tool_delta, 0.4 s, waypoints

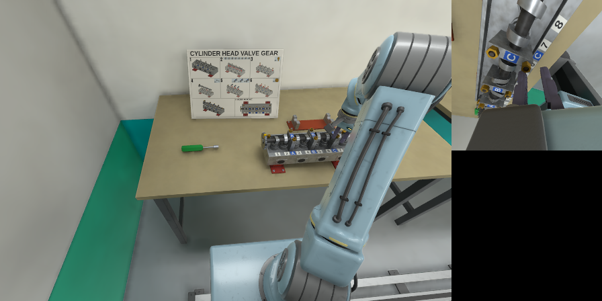R 419 529 518, 0 100 0, 70 0 -72, 21. Base. Camera 674, 0 76 64, 100 0 0

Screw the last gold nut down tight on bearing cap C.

R524495500500500461500 B500500500
